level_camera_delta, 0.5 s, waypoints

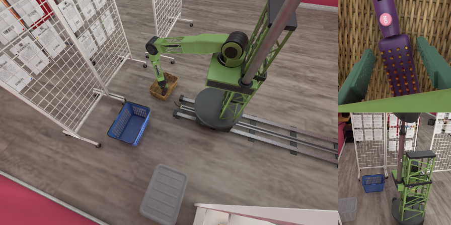R -118 1599 1277, 7 94 34, 98 0 -19, 68. Camera 1636, -3 87 50, 100 4 0

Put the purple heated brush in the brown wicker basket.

R498401484501496494516
